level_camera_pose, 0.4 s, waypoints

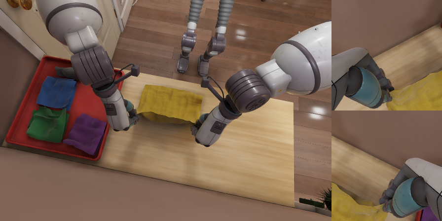R -92 642 171, 29 94 20, -7 23 -97, 0, tips 17 53 153, 30 61 154, 4 61 155. L 132 647 134, -14 95 27, 27 -22 94, 0, tips 20 -51 153, 30 -63 155, 6 -62 154. Base. Camera 765, 3 96 29, 100 -3 0
R477661293529594520493523403000t500500500i500500500m500500500 L533662283486595527527478594000t500500500i500500500m500500500 B500500500

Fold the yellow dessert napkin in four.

R475667284529594520493523403000t509535483i498476489m503487493 L531667276486595527527478594000t506464483i498527487m501511494
